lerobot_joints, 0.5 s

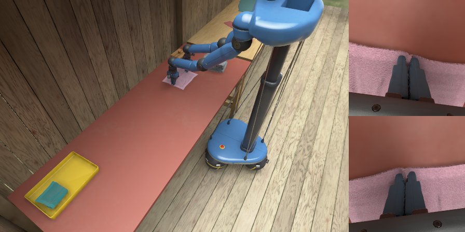R joints -12 38 41 0 -79 -77, 623 -97 816, 1 0 -100, -100 2 -1, 6. L joints -9 38 41 0 -79 -82, 628 126 816, 0 0 -100, 100 -2 0, 7. Torso joints 736. Base. Camera -253 1422 2055, 39 -57 -73, -84 -54 -3
{"right_j1.pos": -12.3, "right_j2.pos": 37.6, "right_j3.pos": 41.3, "right_j4.pos": 0.0, "right_j5.pos": -78.6, "right_j6.pos": -76.6, "right_grip.pos": 6, "left_j1.pos": -9.3, "left_j2.pos": 37.9, "left_j3.pos": 40.8, "left_j4.pos": 0.1, "left_j5.pos": -78.8, "left_j6.pos": -81.8, "left_grip.pos": 7, "t1.pos": 736.5, "forward.pos": 0.0, "left.pos": 0.0, "turn_left.pos": 0.0}

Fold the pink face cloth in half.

{"right_j1.pos": -12.2, "right_j2.pos": 36.5, "right_j3.pos": 44.8, "right_j4.pos": 0.0, "right_j5.pos": -81.1, "right_j6.pos": -76.6, "right_grip.pos": 7, "left_j1.pos": -9.2, "left_j2.pos": 36.3, "left_j3.pos": 45.3, "left_j4.pos": 0.0, "left_j5.pos": -81.3, "left_j6.pos": -81.8, "left_grip.pos": 8, "t1.pos": 736.2, "forward.pos": 0.0, "left.pos": 0.0, "turn_left.pos": 0.0}
